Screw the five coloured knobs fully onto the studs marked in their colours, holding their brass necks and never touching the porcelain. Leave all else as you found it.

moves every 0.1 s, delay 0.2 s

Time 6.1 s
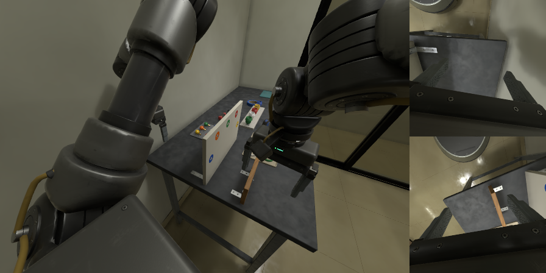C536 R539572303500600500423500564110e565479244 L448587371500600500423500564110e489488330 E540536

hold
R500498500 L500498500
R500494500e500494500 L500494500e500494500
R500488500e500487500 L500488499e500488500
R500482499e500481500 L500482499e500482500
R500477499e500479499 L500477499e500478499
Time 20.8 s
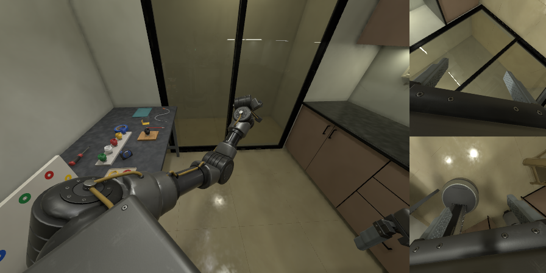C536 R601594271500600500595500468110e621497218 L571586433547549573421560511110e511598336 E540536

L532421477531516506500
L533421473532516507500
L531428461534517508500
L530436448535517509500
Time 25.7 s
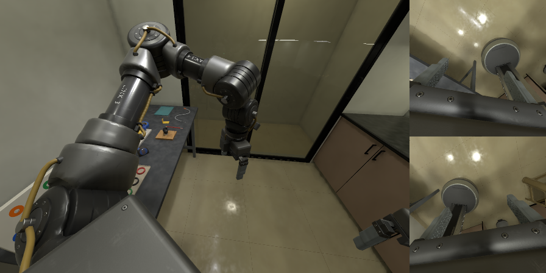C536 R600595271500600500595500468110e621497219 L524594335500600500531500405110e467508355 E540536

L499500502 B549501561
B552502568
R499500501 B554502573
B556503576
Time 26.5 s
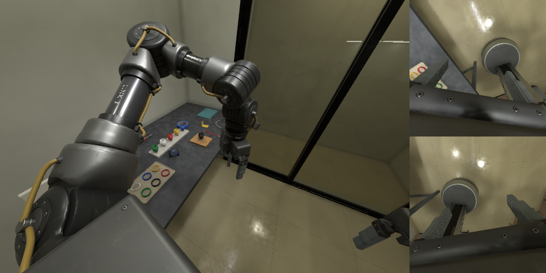C536 R600595271500600500595500468110e621497219 L524594335500600500531500405110e467508355 E540536

L498500500 B564505587
B564505587
B563505586
B563505585
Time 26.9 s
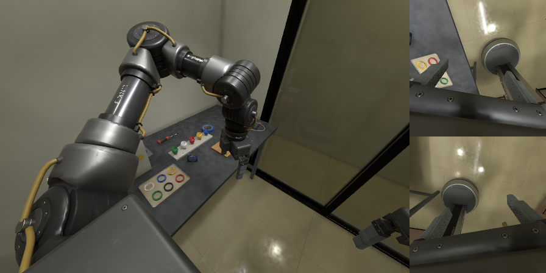C536 R600595271500600500595500468110e621497219 L523594335500600500531500405110e467508355 E540536

B564505587
B562505584
B561505584
B559505580
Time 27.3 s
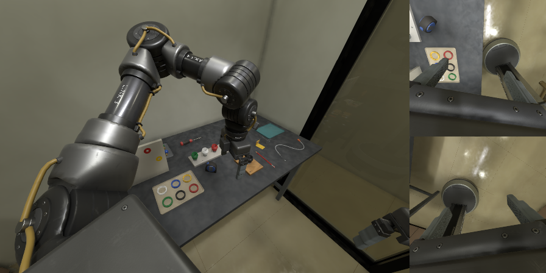C536 R600595271499600500595500468110e621497219 L523594335500600500531500405110e467508354 E540536

B558505577
B557505575
B554504571
B551504567
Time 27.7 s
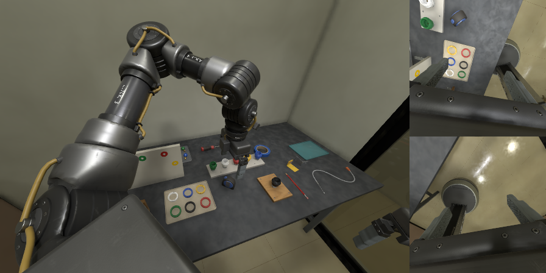C536 R600595271499600500595500468110e621497218 L523594335500600500531500405110e467508354 E540536

B548504564
B545503559
B541503553
R499499498 B538503550
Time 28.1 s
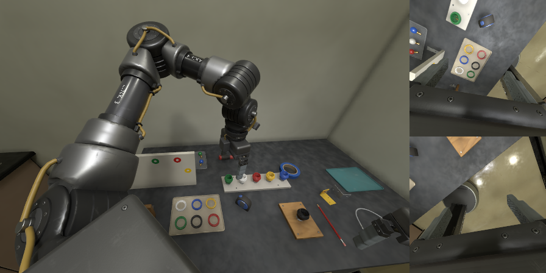C536 R600595271499600500595500468110e621497218 L523595335500600500531500405110e466508354 E540536

B534502544
B530502536
B526502531
L500499498 B523501526
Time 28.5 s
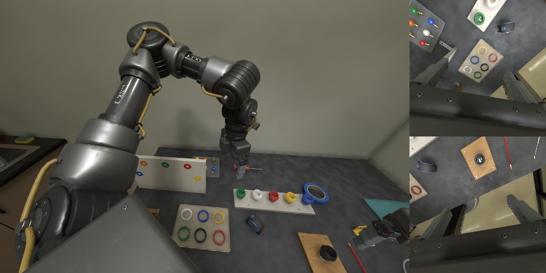C536 R600595271500600500595500468110e621497218 L523595335500600500531500405110e467508354 E540536

R500500498 B518501519
B513501515
L501499498 B509501511
L500499498
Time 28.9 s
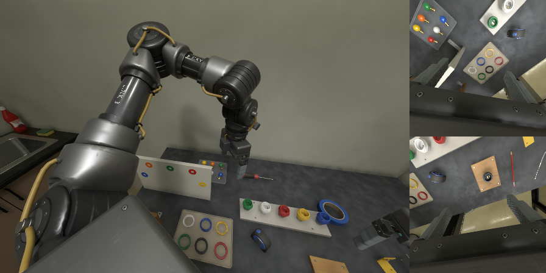C536 R600595271500600500595500468110e621497218 L524595335500600500531500405110e467508354 E540536

R499499498 B502501506
B503501518
R499499500 B507501534
L498501503 B511501546
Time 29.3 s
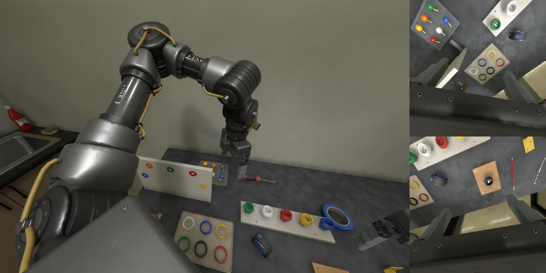C536 R601595271500600500595500468110e621497218 L524595335500600500531500405110e467508354 E540536

R499500505 B514501556
B515502562
R499500501 L499500500 B516502567
B517502568
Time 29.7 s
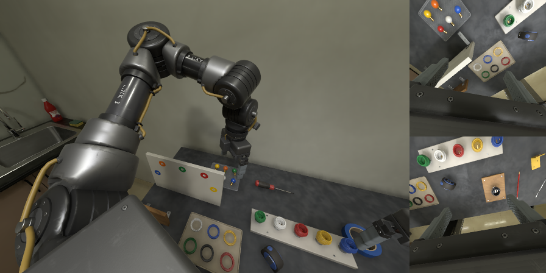C536 R600594271500600500595500468110e621497218 L524594335500600500531500405110e467508355 E540536

B516502565
B515502561
B512501551
R500500499 B509501539
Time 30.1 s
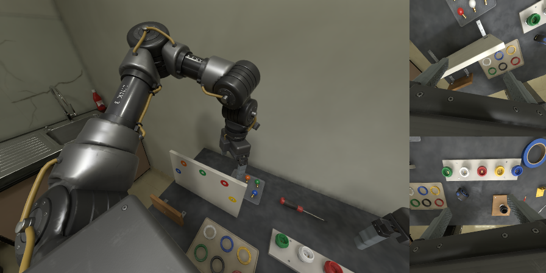C536 R600594271500600500595500468110e621497219 L524594335500600500531500405110e467508355 E540536

B506501527
R501499496 L501498497 B503501514
R501500496 L502499497
R501500498
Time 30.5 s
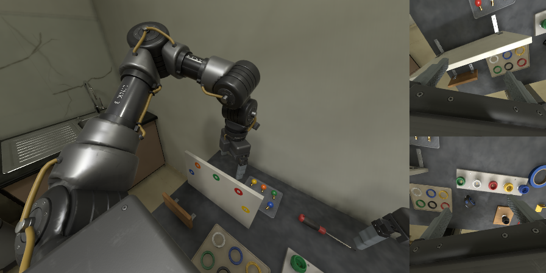C536 R600595271500600499595500468110e621497218 L524595335500600500531500405110e467508354 E540536

hold
L499500501
hold
hold
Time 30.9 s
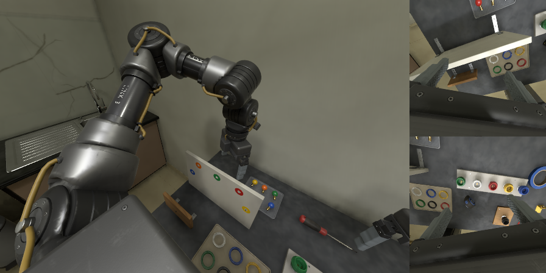C536 R600595271500600500595500468110e621497218 L524594335500600500531500405110e467508355 E540536

hold
hold
B500500500
hold
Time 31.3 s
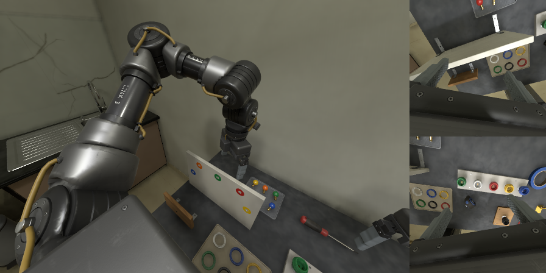C536 R601594271500600500595500468110e621497218 L524594335500600500531500405110e468508354 E540536

hold
hold
hold
L513511499501498498460
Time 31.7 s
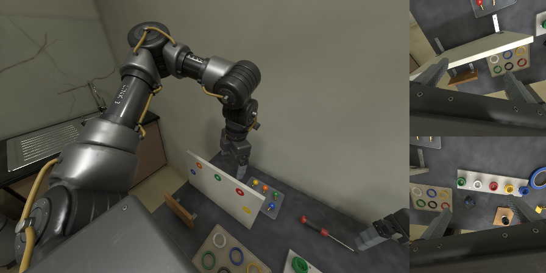C536 R600594271500600500595500468110e621497218 L524594335500600500531500405110e467508354 E540536

L528524498502496497460
L541536498502494496460
L549541498503492495460
L551544497503492494460
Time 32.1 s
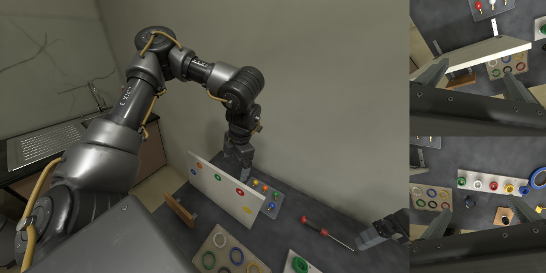C536 R601594271500600500595500468110e622497218 L529599335502600501533500406101e473511355 E540536

L551544497503492493460
L551544497503492493474e544532491
L551544497504492493500
L551544497504492493500
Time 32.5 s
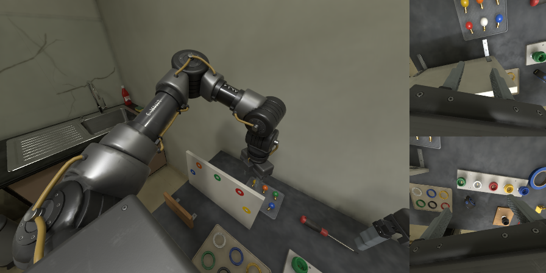C536 R600595271500600500595500468110e621497218 L549617334509599505544501410044e492524354 E540536

L550545497503492493500
L542551498503494494500
L531554499503495495500
L517547499
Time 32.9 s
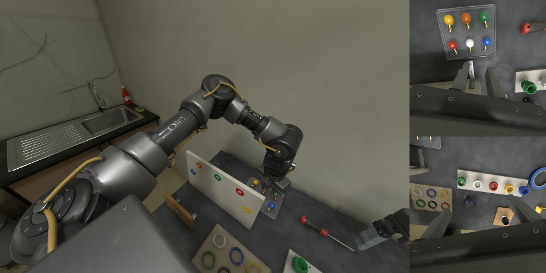C536 R600594271500600500595500468110e621497218 L570635333516598511554501416032e509538348 E540536

L506534500
L500518500
L499506500
hold
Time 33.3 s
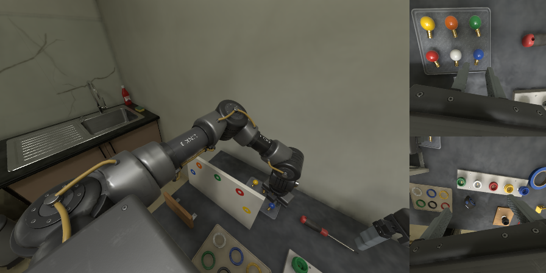C536 R600594271500600500595500468110e621497218 L578654332520597514557500418032e517554344 E540536

hold
L500500500
hold
hold
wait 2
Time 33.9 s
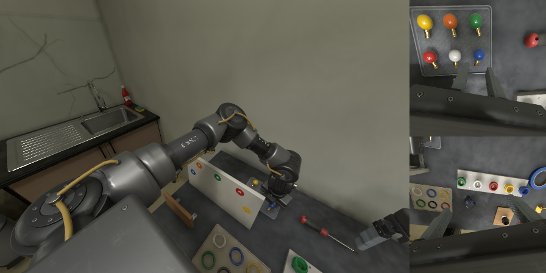C536 R600594271500600500595500468110e621497218 L578655332520597514557500418032e517555344 E540536

L500500500500500500496
hold
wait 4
L500506500
L500513500
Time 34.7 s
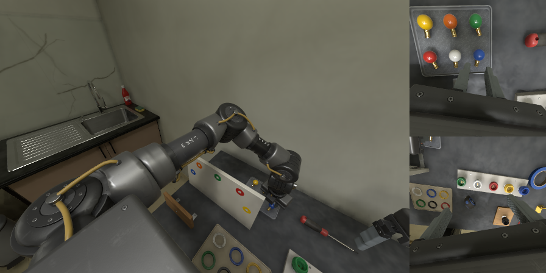C536 R600594271500600500595500468110e621497218 L578656332520597514557500418028e517555344 E540536

L500520500499501500500
L500523500
L499525500
L500524500
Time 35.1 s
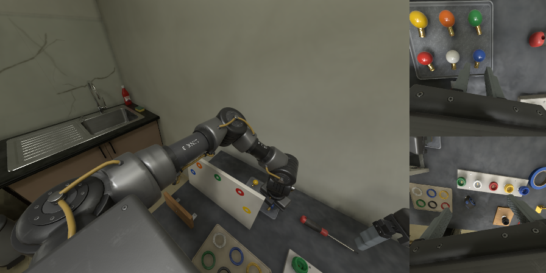C536 R600594271500600500595500468110e621497218 L578661332520597514557500418028e518559343 E540536

L500519500
L500513499
L500507500
hold
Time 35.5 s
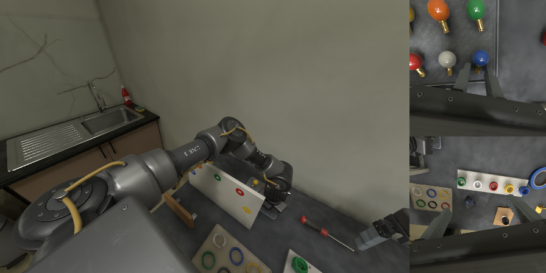C536 R600594271500600500595500468110e621497218 L578670332520597513557500418028e518566342 E540536

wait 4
L500500500500500500472
hold
hold
hold
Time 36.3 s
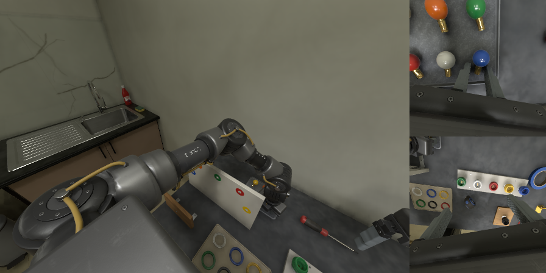C536 R600594271500600500595500468110e621497218 L578672332520597513557500418028e518568342 E540536

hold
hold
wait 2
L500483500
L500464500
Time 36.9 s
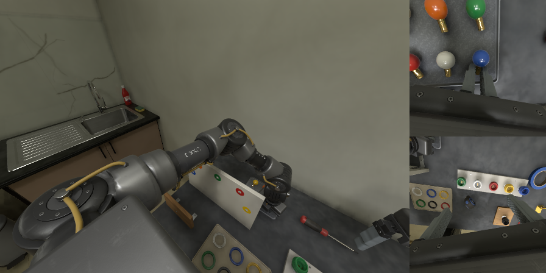C536 R600594271500600500595500468110e621497218 L579672332520597513557500418011e518568342 E540536

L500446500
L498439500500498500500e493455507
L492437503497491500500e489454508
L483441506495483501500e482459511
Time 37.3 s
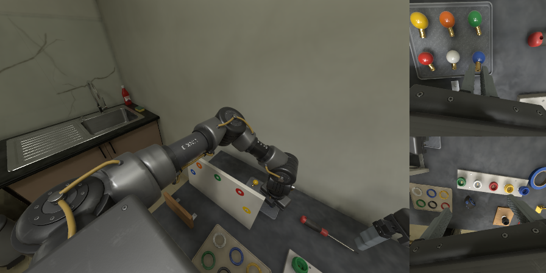C536 R600594271500600500595500468110e621497218 L578656332521597514557500418012e517559344 E540536

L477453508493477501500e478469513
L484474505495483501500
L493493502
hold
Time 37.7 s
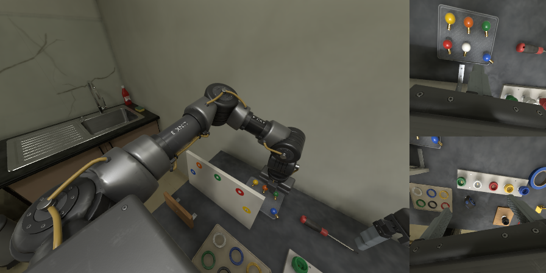C536 R600594271500600500595500468110e621497218 L572634335518598512575494434000e510542349 E540536

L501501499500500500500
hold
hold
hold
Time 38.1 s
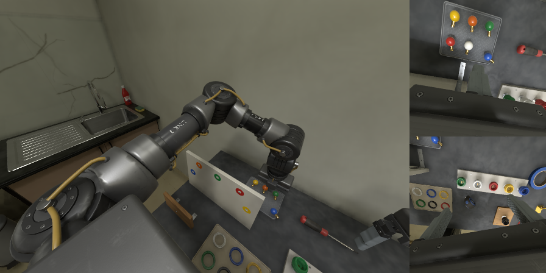C536 R600594271500600500595500468110e621497218 L571634335517598511576494436000e509541349 E540536

L504502496499490501532
L510505492497478502500
L515508487495468503500
L517509485495463503500e529510476
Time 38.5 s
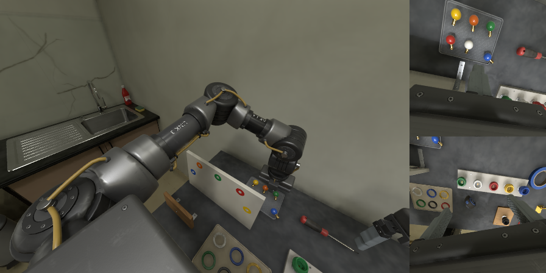C536 R601594271500600500595500468110e622497218 L573634333515598512582494443005e510541348 E540536

L518510484495460503500e530506472
L517513484495460504500e529509471
L515523485495463503500e526517472
L514534486496468503500
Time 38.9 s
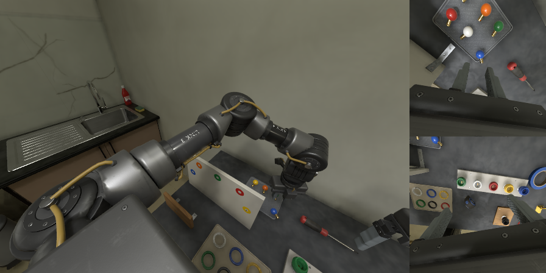C536 R600594271500600500595500468110e621497218 L579638328505599509600496493032e521545339 E540536

L509535493497481502500
L503530497499493500500
L500518501
hold
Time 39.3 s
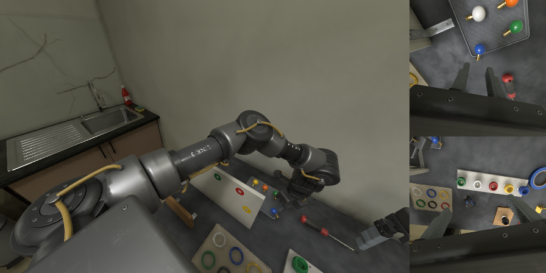C536 R600594271500600500595500468110e621496218 L584650323498600504595501530032e530555329 E540536

hold
L500499499500500500500
hold
L500500500
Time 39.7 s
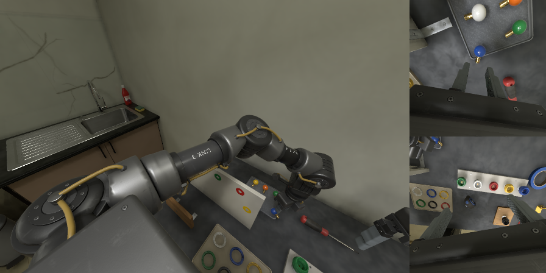C536 R601594271500600500595500468110e621496218 L584653323499600505595500530032e530558329 E540536

hold
hold
hold
hold
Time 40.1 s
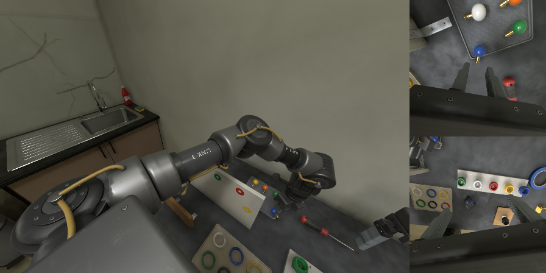C536 R600594271500600500595500468110e621496218 L584653323499600505595500530032e530558329 E540536

L500500500500500500496
hold
hold
hold
hold
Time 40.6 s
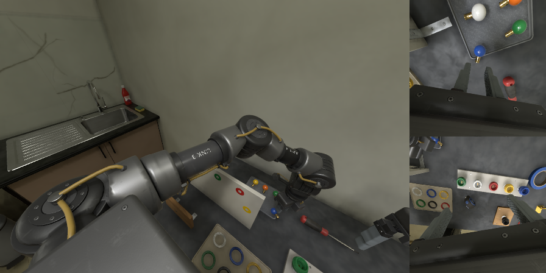C536 R600594271500600500595500468110e621496218 L584653323499600505595500530028e530558329 E540536

hold
L500506499
L501513499
L501520499501500500500
L501523499
L500525499
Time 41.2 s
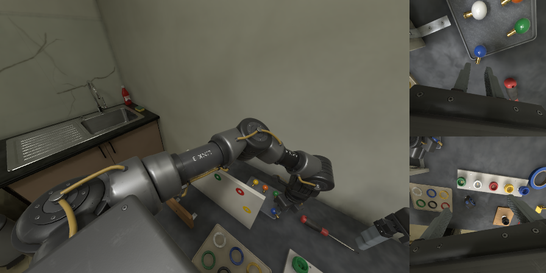C536 R600594271500600500595500468110e621496218 L584657323499600505595500530028e531560328 E540536

L500524500500501500500
L500520500
L500514499
L500507500
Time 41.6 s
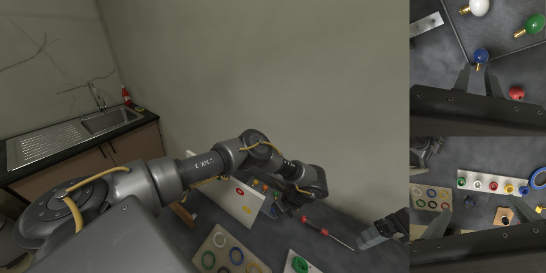C536 R600594271500600500595500468110e621496218 L584667323498600505596500530028e532567325 E540536

hold
hold
hold
hold
hold
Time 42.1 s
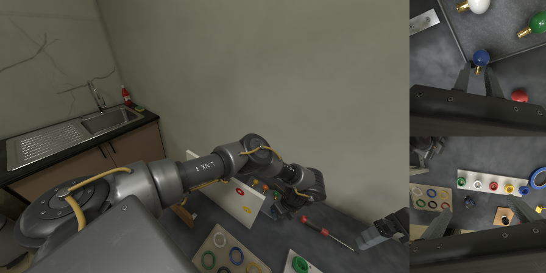C536 R600594271500600500595500468110e621496218 L585670323499600506596500529028e532570324 E540536

L500500500500500500472
hold
hold
hold
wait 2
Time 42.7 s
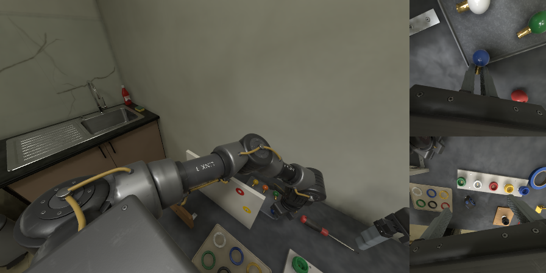C536 R600594271500600500595500468110e621496218 L585670323499600506596500529011e532570324 E540536

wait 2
L500483500
L500464500
L500446501
L498439501500499501500
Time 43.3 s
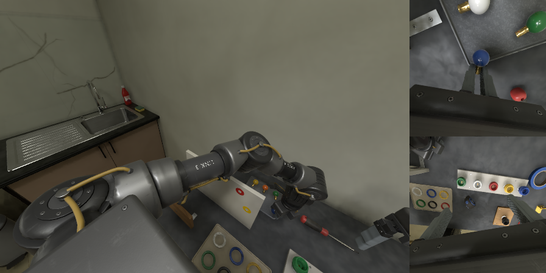C536 R600594271500600500595500468110e621496218 L585665323499600506596500529011e532569324 E540536

L493437506500497501500e490452514
L485440512500495500500e483446517
L474446520499491500500e472452526
L464451525499488500500e464454529
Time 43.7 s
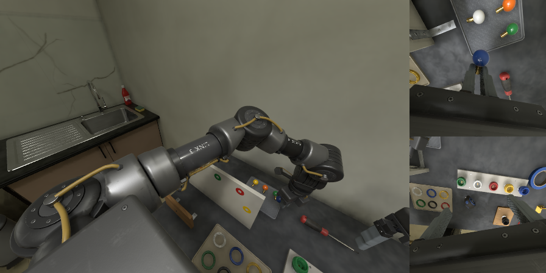C536 R600594271500600500595500468110e621496218 L583641324499600506595499532011e529552330 E540536

L457456524499488500500e458459530
L454457520499488499500e454457526
L451457515498487499500e450458523
L449459510498487500500e449464520
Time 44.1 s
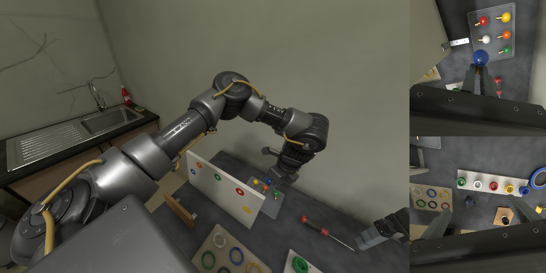C536 R600594271500600500595500468110e621496218 L568622333499600505589498546011e516533341 E540536

L447462506498488500500e447464515
L445465502498488500500e445466511
L442468498497488501500e443472510
L443471495498489501500
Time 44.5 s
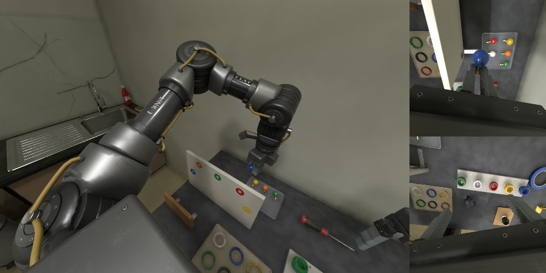C536 R600594271500600500595500468110e621496218 L548606337500600503579498561011e494517350 E540536

L453478494498491501500
L467486495499494500500
L482493497499496500500
hold
